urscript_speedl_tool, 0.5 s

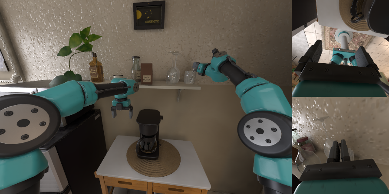R 350 -4 719, -30 -22 93, 95 0 30, 8. L -142 293 537, 0 100 0, 99 0 -11, 94. Camera 1546, 0 31 95, 100 0 0

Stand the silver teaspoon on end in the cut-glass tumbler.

speedl(in_tool([-0.020, 0.000, -0.005, 0.00, 0.00, 0.00]), a=5) # right
rq_move(255) # right
speedl(in_tool([0.000, 0.000, 0.000, 0.00, 0.00, 0.00]), a=5) # left
rq_move(0) # left
